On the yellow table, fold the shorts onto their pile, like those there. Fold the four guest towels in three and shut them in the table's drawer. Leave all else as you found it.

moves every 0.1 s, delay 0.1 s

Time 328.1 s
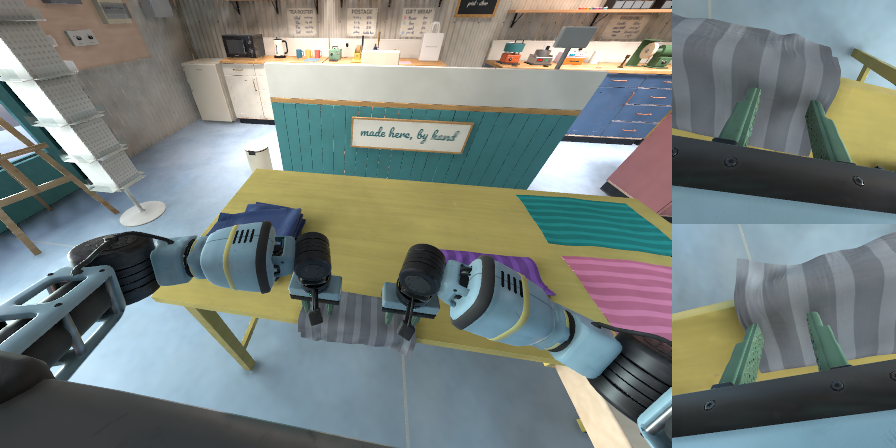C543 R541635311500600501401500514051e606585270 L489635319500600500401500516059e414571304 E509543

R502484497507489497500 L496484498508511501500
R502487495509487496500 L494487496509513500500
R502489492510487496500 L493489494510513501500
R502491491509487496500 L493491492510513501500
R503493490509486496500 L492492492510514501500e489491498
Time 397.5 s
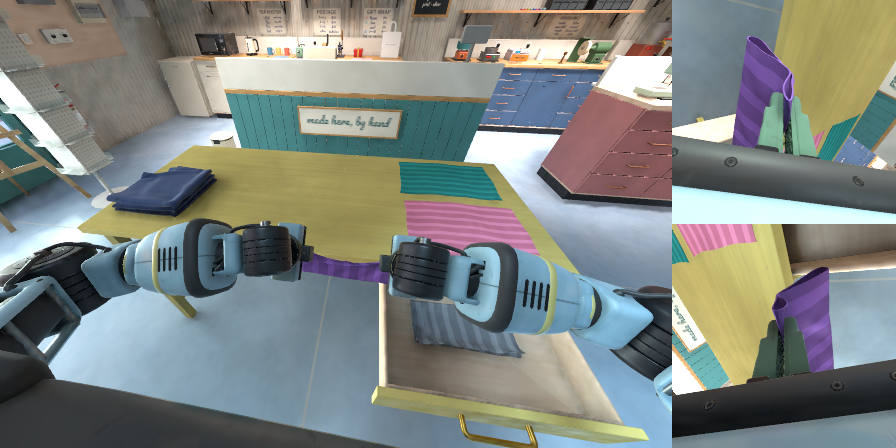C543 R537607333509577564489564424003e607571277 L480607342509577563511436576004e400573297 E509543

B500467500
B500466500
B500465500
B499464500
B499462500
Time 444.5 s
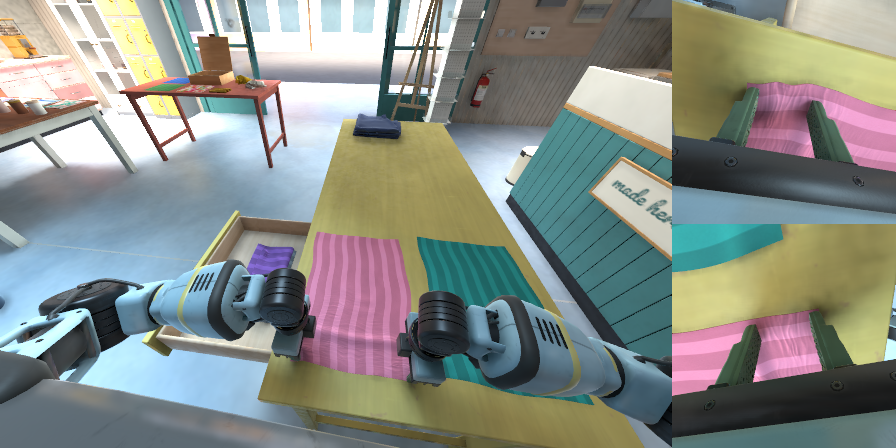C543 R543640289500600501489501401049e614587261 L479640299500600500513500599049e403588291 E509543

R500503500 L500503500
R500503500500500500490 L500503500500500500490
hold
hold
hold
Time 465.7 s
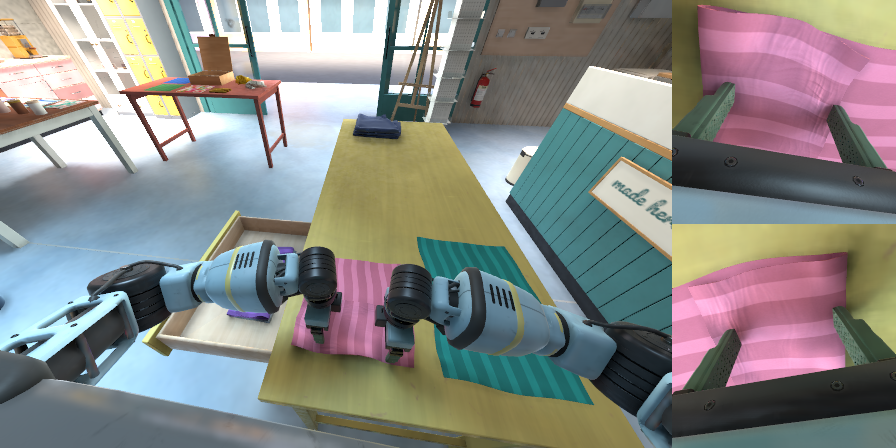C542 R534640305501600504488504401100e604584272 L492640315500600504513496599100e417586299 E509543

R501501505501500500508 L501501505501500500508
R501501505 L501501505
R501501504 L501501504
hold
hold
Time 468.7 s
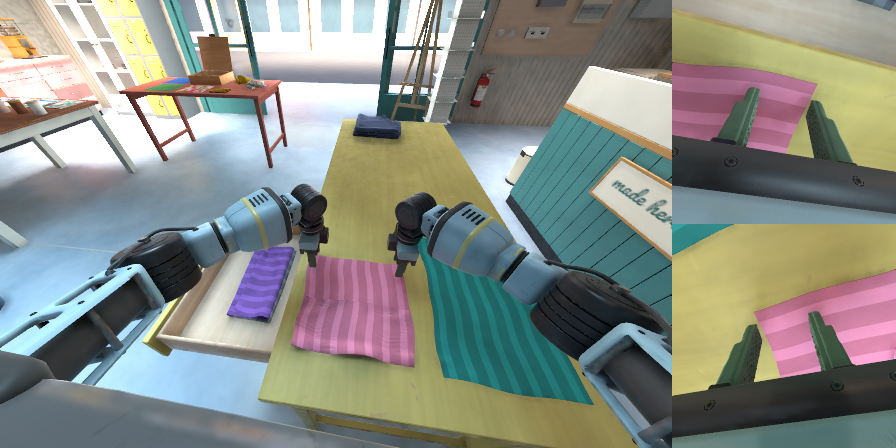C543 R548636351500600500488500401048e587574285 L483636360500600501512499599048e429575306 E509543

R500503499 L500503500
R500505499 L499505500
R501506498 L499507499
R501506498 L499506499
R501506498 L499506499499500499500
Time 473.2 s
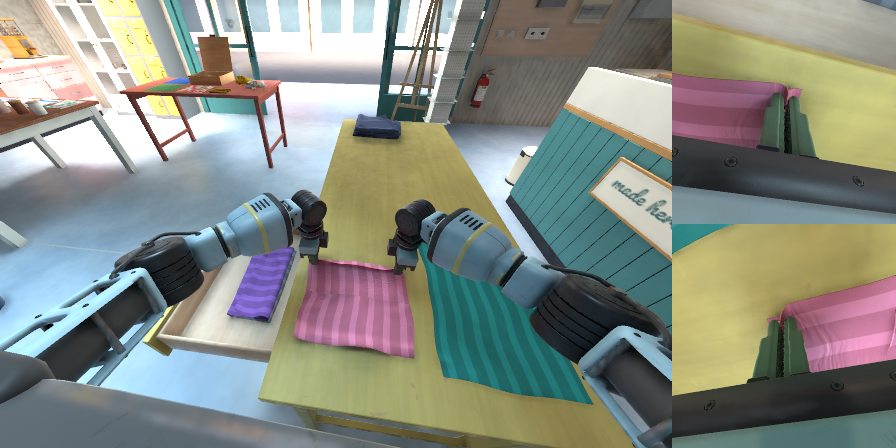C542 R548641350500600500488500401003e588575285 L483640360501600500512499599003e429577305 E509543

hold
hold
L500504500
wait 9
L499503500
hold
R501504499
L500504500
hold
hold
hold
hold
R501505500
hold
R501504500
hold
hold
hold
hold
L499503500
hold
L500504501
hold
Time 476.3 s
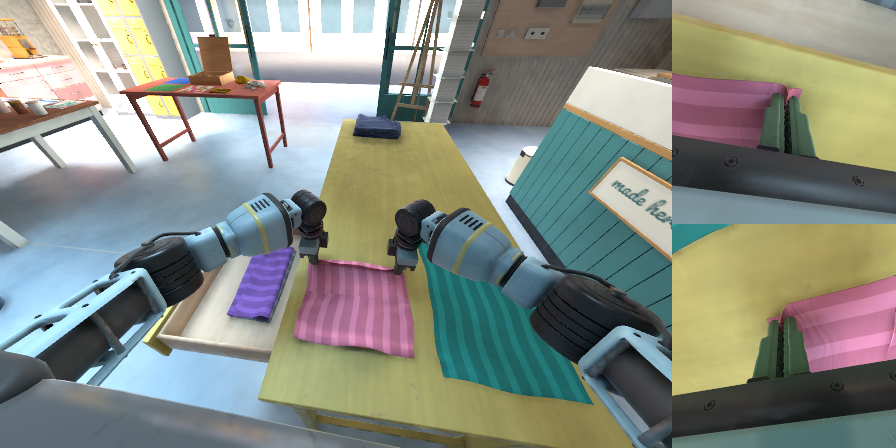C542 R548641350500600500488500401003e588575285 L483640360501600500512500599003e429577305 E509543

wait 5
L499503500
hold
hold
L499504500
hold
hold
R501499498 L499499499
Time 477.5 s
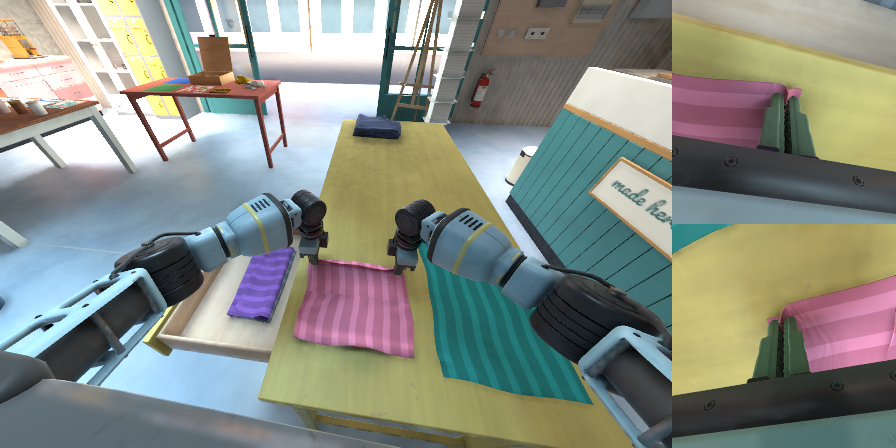C542 R548641350500600500488500401003e587575285 L483640360501600501512499599003e429577305 E509543

R500494497 L499494498499500501500
R500487495500500499500 L499486496
R500482493 L500481493
R499481491 L499482490
R499484489499500500500 L499485488
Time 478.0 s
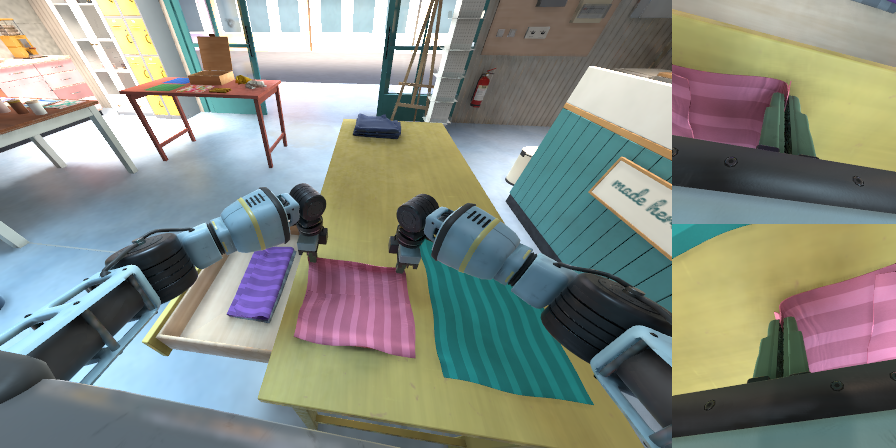C542 R548633347501600501488501401002e592573284 L483633357500600500512500599003e425575306 E509543

R498486486 L499486486
R498486484 L499486483
R499487482 L499487481
R499488480 L499488480
R499490479 L499490479
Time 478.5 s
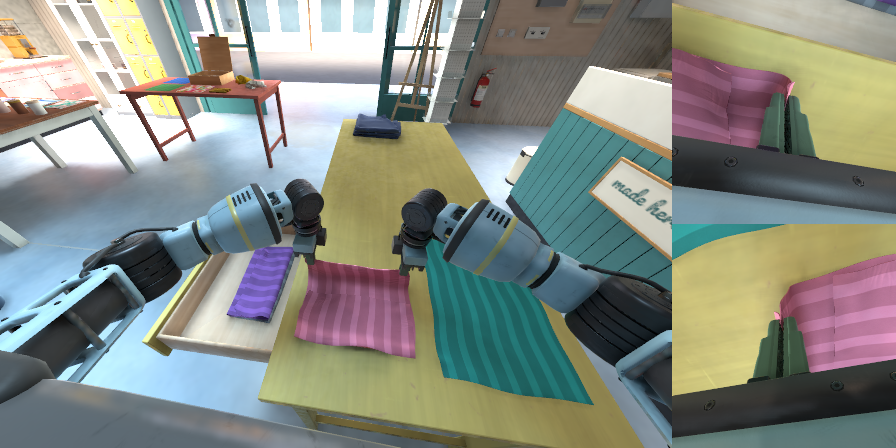C543 R547625338501600500488500401002e599572281 L482625347500600500512500599003e419575304 E509543

R499492479 L499492479
R499495480 L499495479
R499498480 L499498479
R499502480 L498501480
R499505480e510502493 L498504480
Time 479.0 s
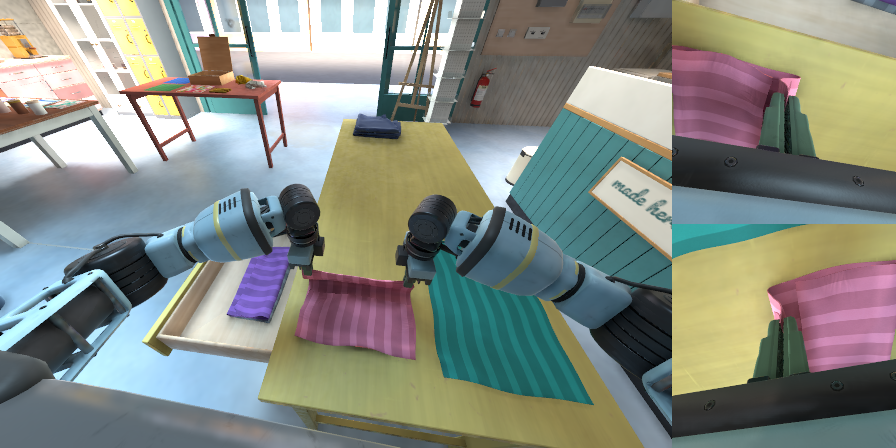C543 R546623327501600500488500401002e605573277 L482623336500600500512500599003e413576302 E509543

R499508480 L499508479e492504496
R499509480 L499510479
R499511480 L499510480
R499512482 L498512481
R499513483 L499513483
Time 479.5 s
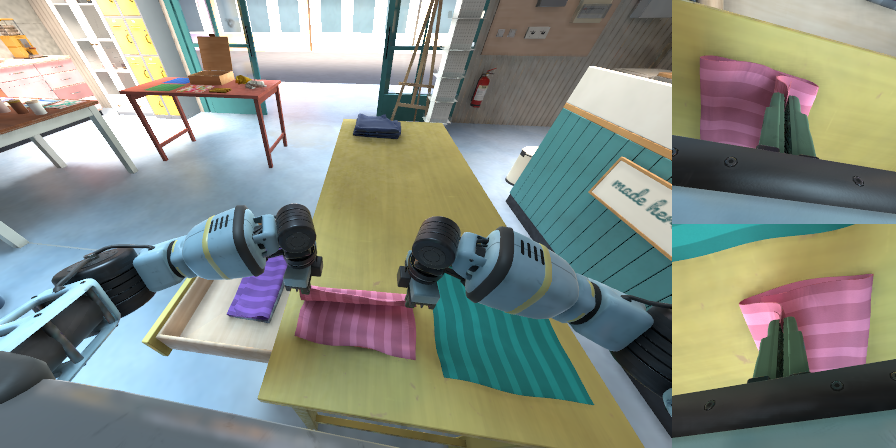C543 R546628316501600500488500401002e609576273 L481628324500600500512500599003e409579299 E509543

R499514485 L499514484
R499516486 L499516485
R498517487 L499517487
R499515490 L500515491
R500510494 L500510494
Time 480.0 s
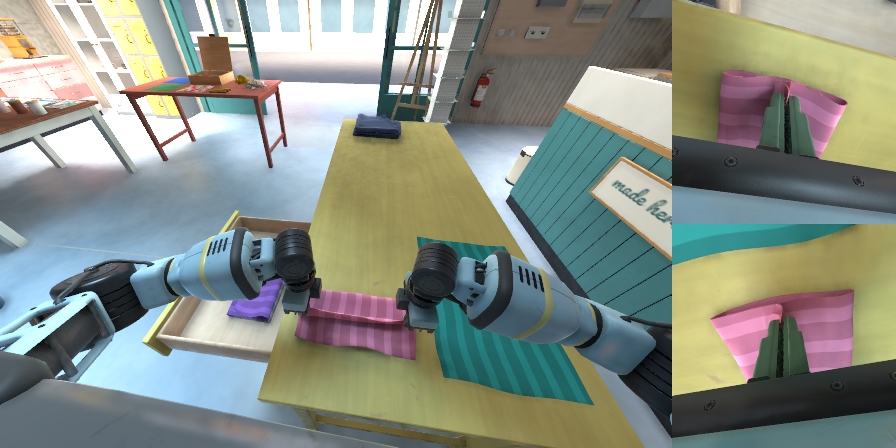C543 R545636309501600500488500401002e611581269 L481636317500600500512500599003e407584296 E509543

R500506497 L500506497
hold
hold
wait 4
R501501501
hold
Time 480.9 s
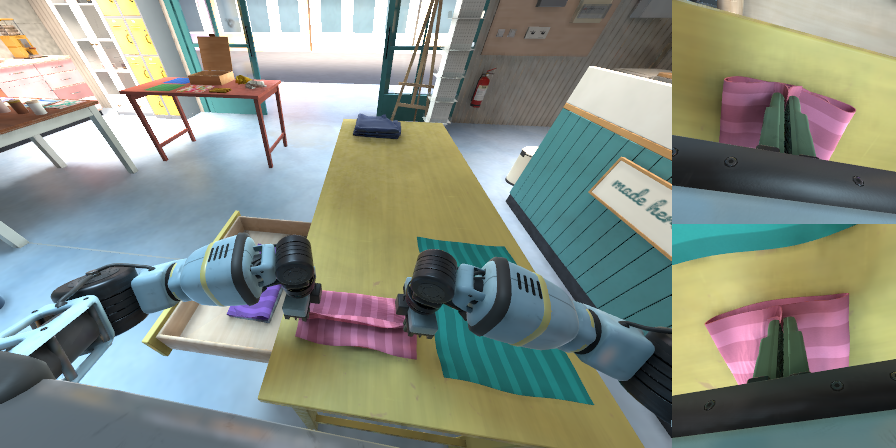C543 R545638308501600500488500401002e611581269 L481638316500600499512501599003e407585295 E509543

hold
R500500500
R500500500500500500532 L500500500500500500532
R499498500499500501500 L500498499499500500500
R499497499497500501540 L500497499497500500540
R498496500496500501531 L502496500496500501500
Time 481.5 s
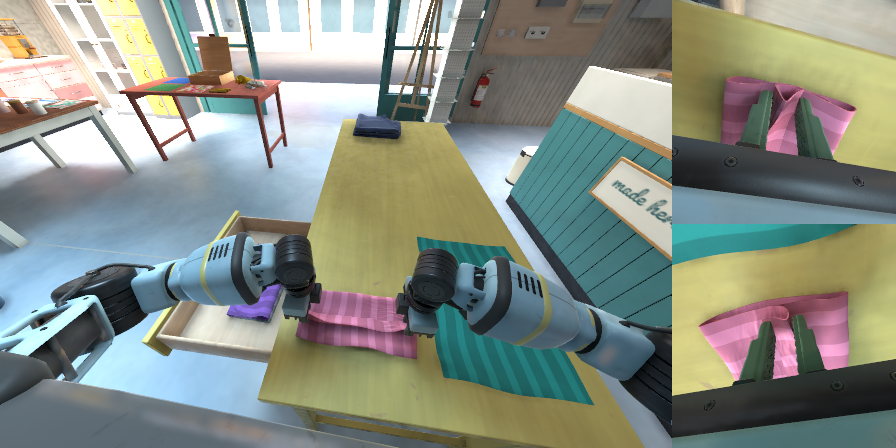C543 R545637308500600497488497401041e611581269 L481637316500600497512503599045e407584296 E509543

R496496501495499501500 L503497501495500501500
R496498503495499501500 L505498502495500500500
R495500504495500500500 L506500503496500500500
R496502504 L505503503497500501500
R497504503 L503505501
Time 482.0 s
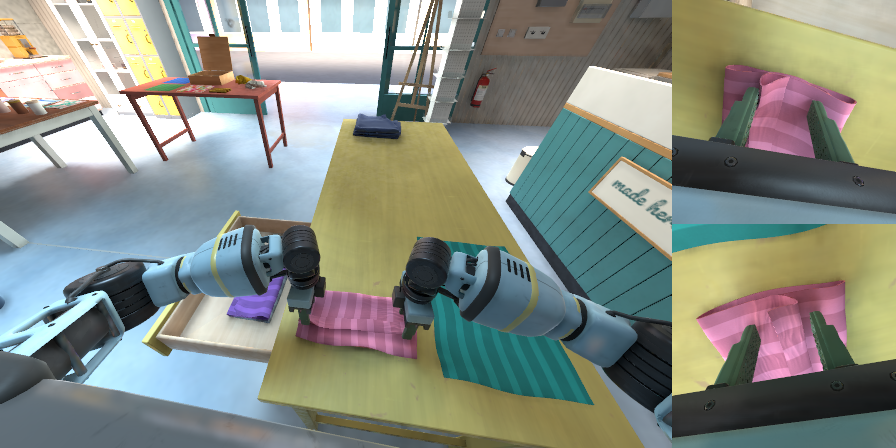C543 R543636309499599490488489401050e607581272 L483636317499599489512511599049e412584297 E509543

R498506501 L502505500
R499506500 L501505500
hold
hold
hold
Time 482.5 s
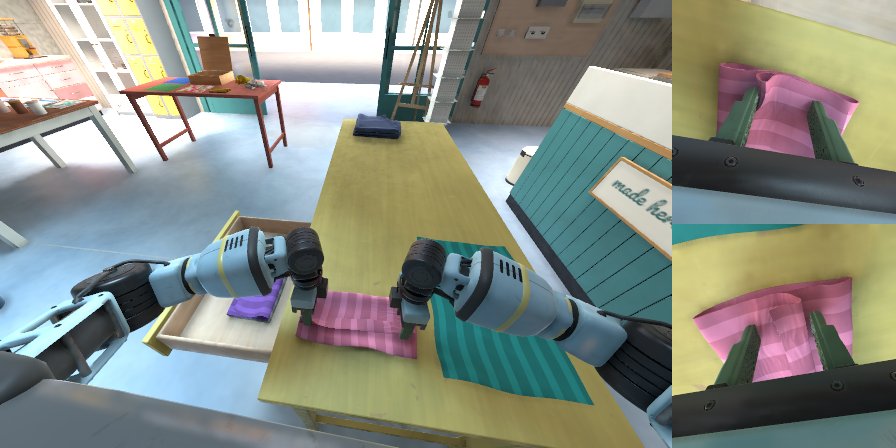C543 R542638310499599490488490401050e606582272 L484638317498599489512511599049e412585297 E509543

R499500498499500501505 L500501498500500500505
R499500496499500501510 L500501495500500500510
R499500494499501500500 L500501493
R498500493499501500500 L500501491499500500500
R498500492499500500500 L500501490
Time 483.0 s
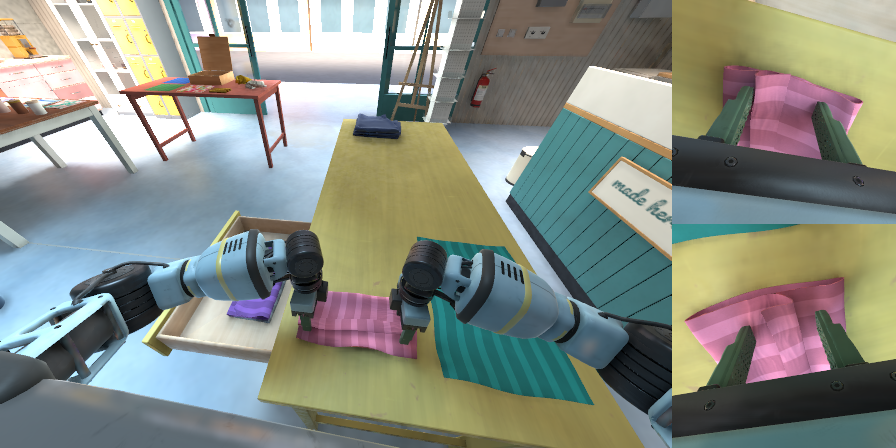C543 R542638307498599488488488402060e607582271 L484639315498599489512511599060e412586297 E509543

R498500491 L500500490499500500500
R498500491 L500500491
R498500491499500500500 L500500491499500500500
R498500491 L500500490
R497500491 L500500490
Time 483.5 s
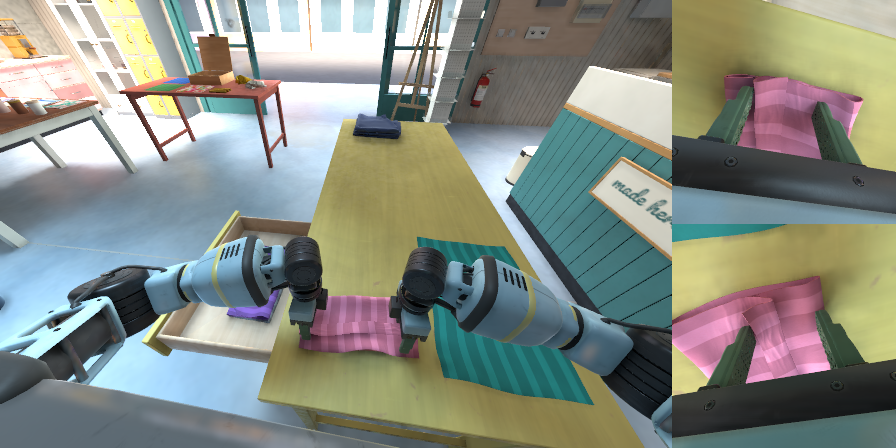C543 R541638302498599487488487402060e608583270 L484639309498599488512512599060e411587296 E509543

R497500491 L499500490499500500500
R498500491499500500500 L499500490
R498500491 L500500491
R498499491 L500500491
R498499491 L500500491
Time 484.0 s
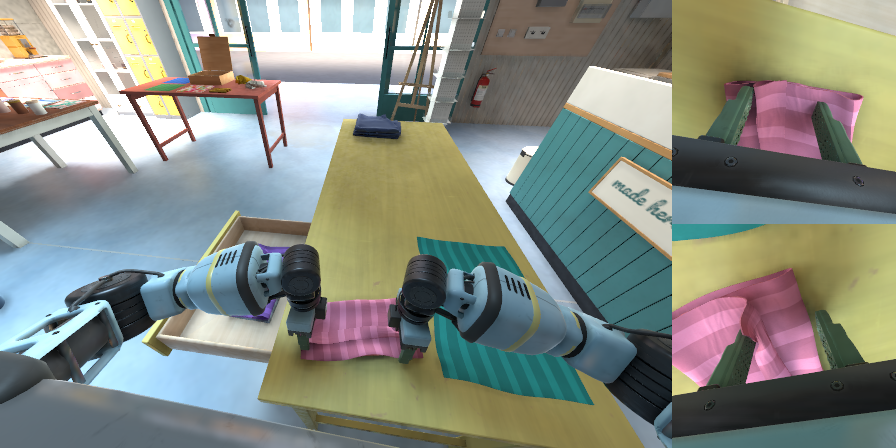C543 R539638297498599486488486402060e608584269 L484638304498599487512513598060e410588294 E509543

R498500491 L500500490
R498500491e503498499 L499500490
R498499490 L499499491
R498499491 L500499491
R498500491 L500499491
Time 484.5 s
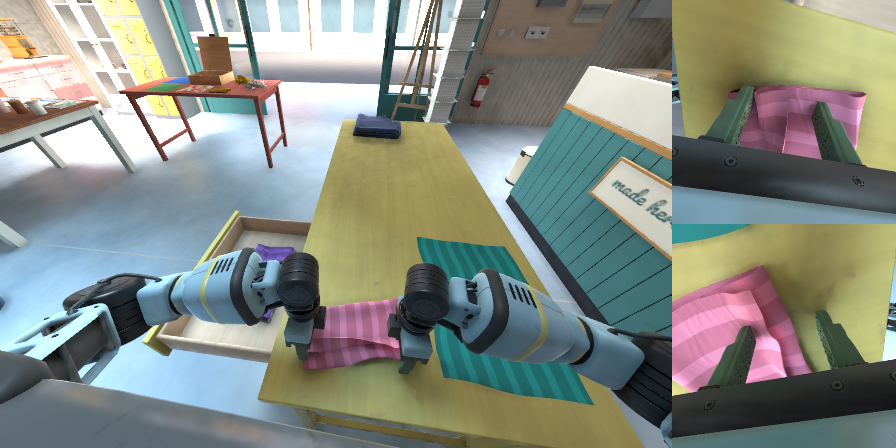C543 R538638292498599486488486402060e609584268 L484638299498599487512513598059e409589293 E509543

R498499491 L500499491
R498498491 L499499492e498498500
R498498491 L499498492
R498498491 L500497492
R498498493 L500498493
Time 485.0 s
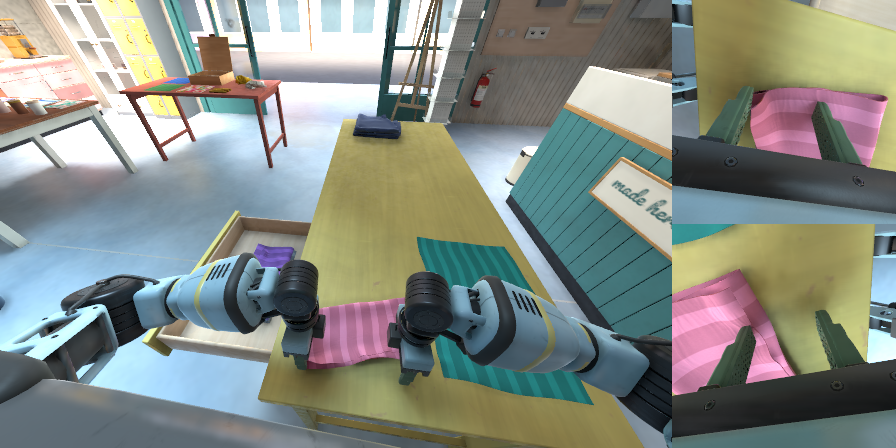C543 R537637287498599486488486402060e610585267 L483637294498599487512513598059e408589293 E509543

R499498496 L500498496
R499499497 L500499498
R500500499
hold
hold
R500495503502498500480 L502495502501499500481
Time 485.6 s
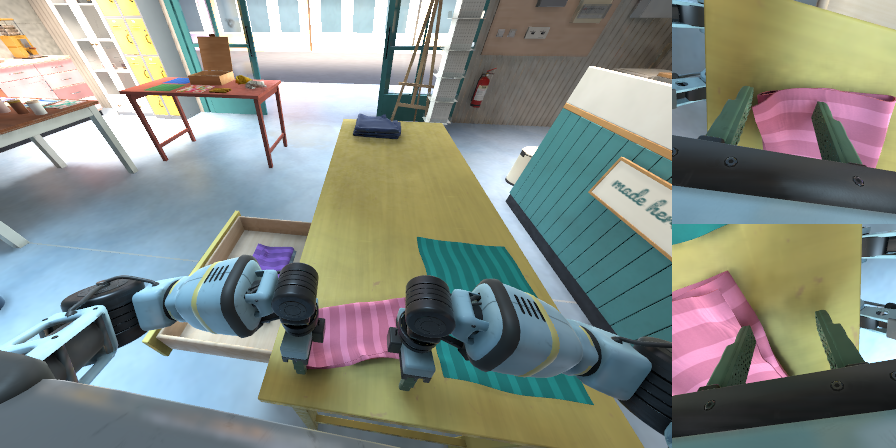C543 R537637286498599486488486402060e610585267 L483637293498599487512513598059e408589293 E509543

R500490506504496500470 L503490503503497499470
R500489511505495500500 L505488506504496499500
R500491516505494500500 L506491508505495500500
R501495521505494500500 L509495510504494500500
R502499524503494500500 L511499512503494500500
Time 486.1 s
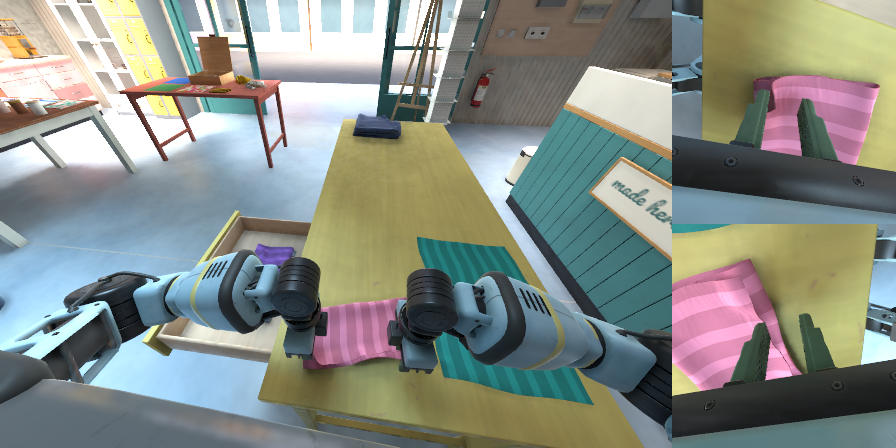C543 R537632292499600494496494400030e610582270 L486632296500600493505507600029e411588295 E509543

R502501526503495500500 L512501514503494500500
R501502527503495500500 L511502514503494500500
R501503524503495500500 L510502512502494500500
R501503520503495500500 L509503510502495500500
R500508514502496500500 L507508507502496499500
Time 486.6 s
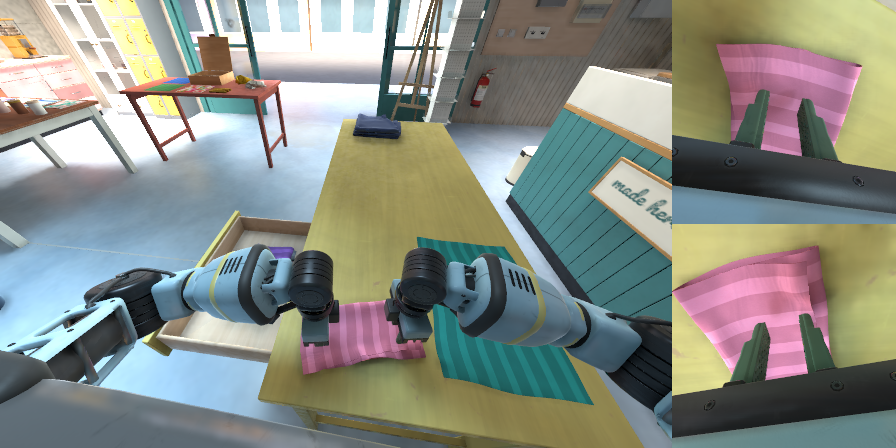C543 R538633306499600499506499400030e607580273 L492633303500600498493502600029e417589297 E509543

R500513508501497500500 L504513504501497499500
R500515503 L501515501500498500500
R500513502 L501513500
R500508501 L500508500
hold
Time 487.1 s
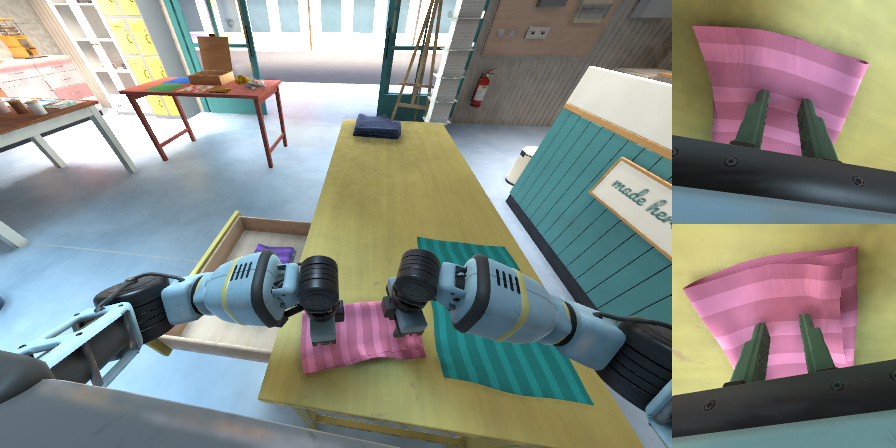C543 R538640309500600500510500401030e606582272 L493640305500600499490501599029e417591295 E509543

hold
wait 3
R500501500 L500501500
hold
R500502500 L500502500
R500502500
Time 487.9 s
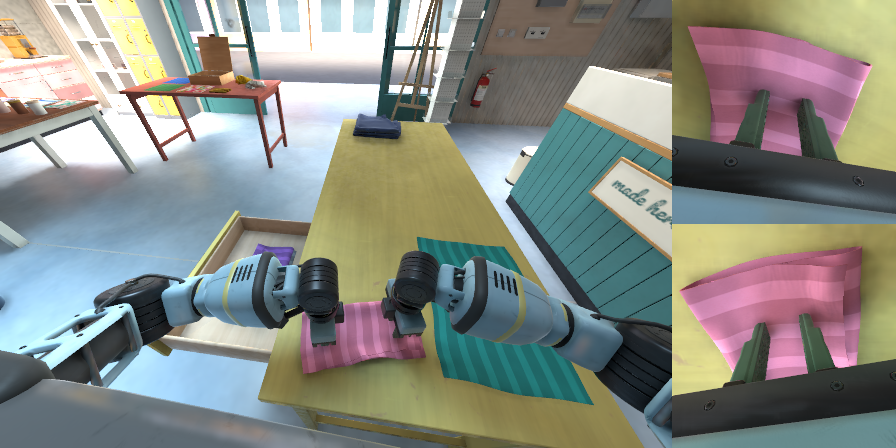C543 R538640309499600500510500400030e606582272 L493640305500600499490501599029e417591295 E509543

L500501500
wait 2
R500501498 L500501499
R500501495 L500501497500501500500
R501501491500502500500 L501501494500502500500
R502502486500504500500 L501501491500503500500
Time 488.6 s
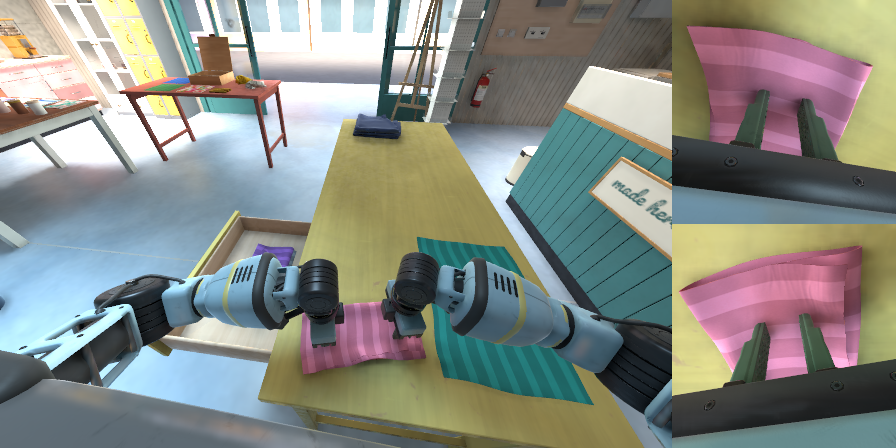C543 R538640308499600500510500400030e606583271 L493640304500600500491500600030e417592295 E509543

R502501484500504499500 L501501490500504500500
R502501483499504499500 L501502490500505500500
R502502484499504500500 L501502490500504500500
R502501484500504500500 L501501489500504500500
R502501484500504500500 L501501489500504501500
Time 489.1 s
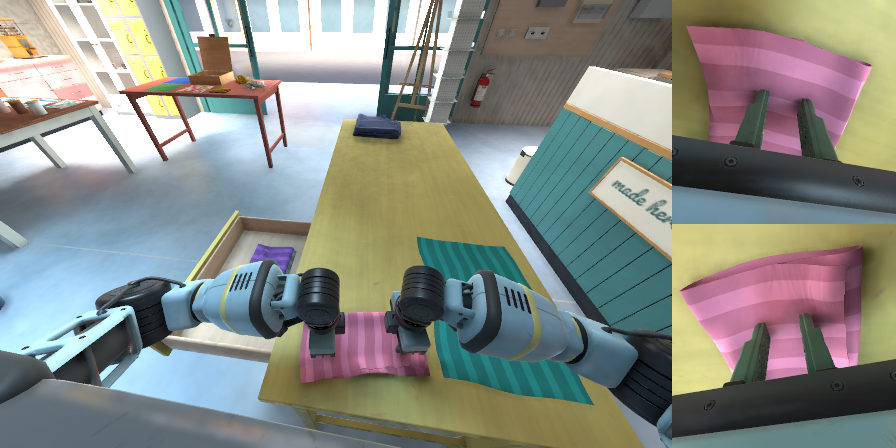C543 R539640300500600500502500400030e609585268 L494640299500600500498500600029e418592294 E509543

R501502484499504500500 L501502489500504501500
R501502483499505500500 L501501490500504500500
R502501483500505500500 L501501490499504500500
R502501483500504499500 L501502489500504500500
R502502484499504499500 L502502489500505500500
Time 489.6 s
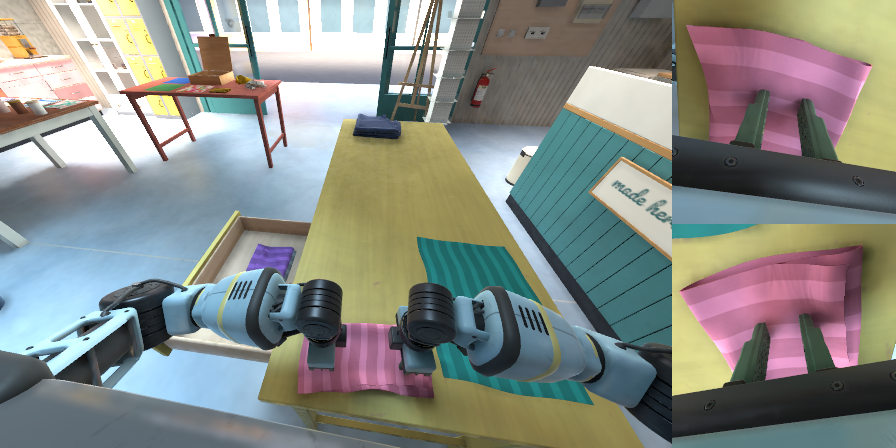C543 R539640291500600501494501400030e612586264 L495640294500600500506500600029e418593294 E509543

R502502486499504500500 L501501491500504500500
R502501489 L501501493500503500500
R501501492500502500500 L501502495
hold
hold
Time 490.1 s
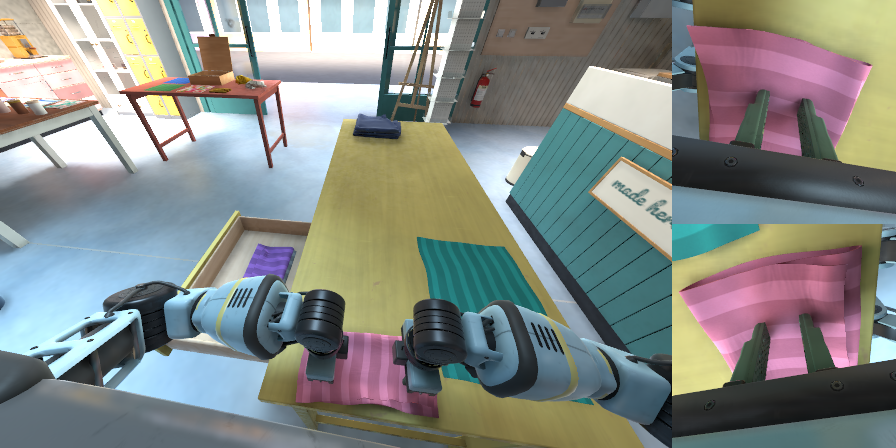C543 R540640285500600500488500401030e613588262 L495641290500600501511499599029e419594294 E509543

hold
R500502498 L499501498
R500501495 L499501495
R499501491 L499502492
R499501487 L499501488
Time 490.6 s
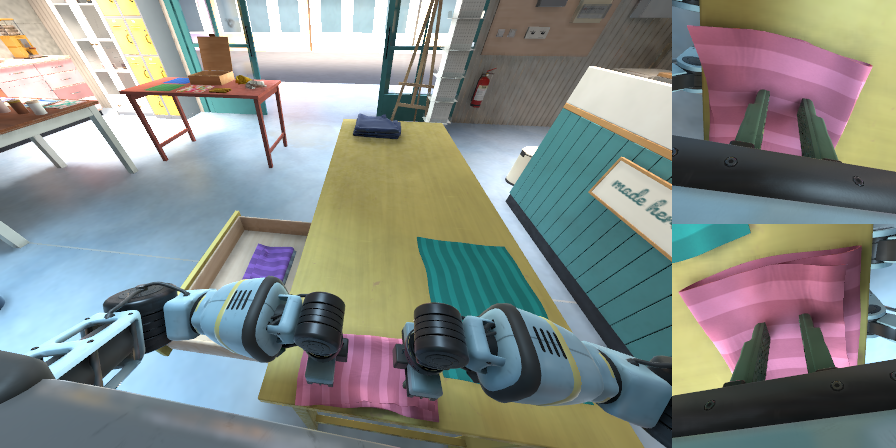C543 R540640283500600500488500401030e613588262 L495641288500600501511499599029e419594293 E509543

R499501484 L498501486
R498501484 L497501486
R498501484 L497501486
R498501484 L498502486
R499502486 L499502488
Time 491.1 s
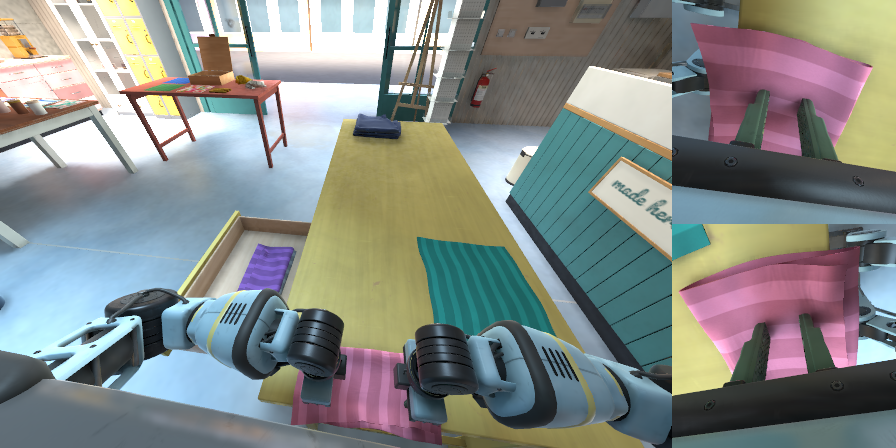C543 R538640274500600500488500401030e614590259 L494641280500600501511499599029e419596291 E509543

R499502490 L499501491
R500501493 L499501494
L499501497
hold
hold
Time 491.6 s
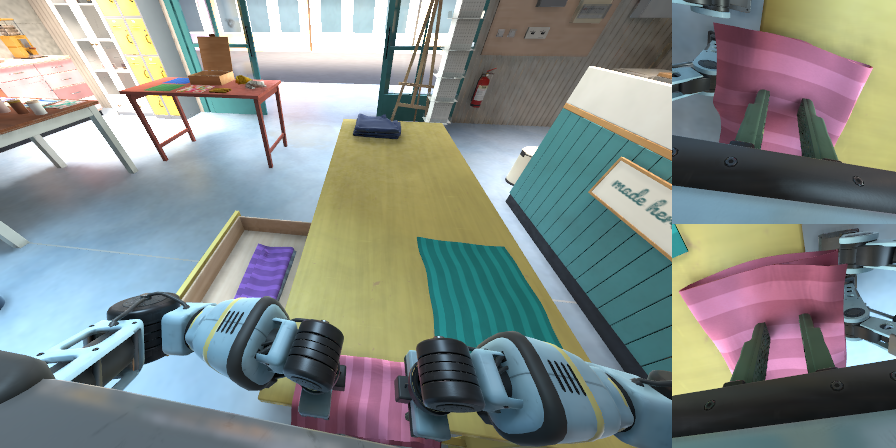C543 R538640272500600500488500401030e614591258 L494641278500600501511499599029e419597291 E509543

hold
R500498500 L500498500e501497504
R500493500499500500510 L500493500499500500511e501492508
R501488500 L500488500e502486512
R502485501 L499485501e502481514
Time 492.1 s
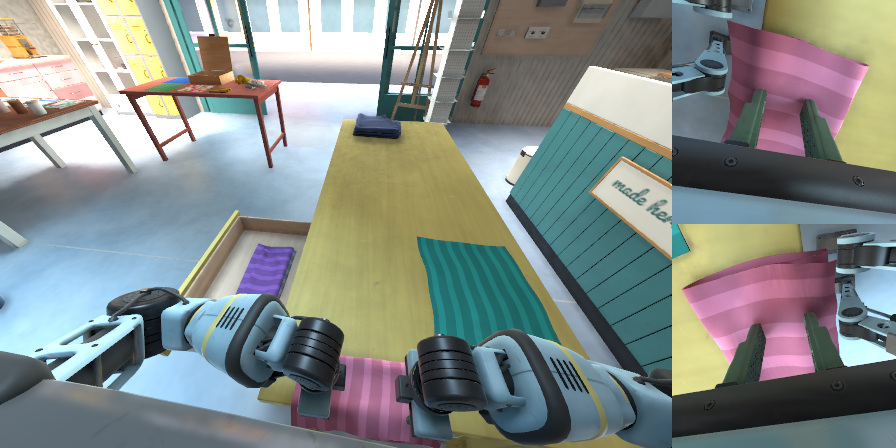C543 R538637271500600500488500401040e614590259 L494637278500600500511500599040e420594294 E509543

R504485503 L496485503e499483511
R506487506 L494487505e496484509
R507490506 L494490505e495484508
R506493505 L495493505e496486506
R504496503 Le498492503
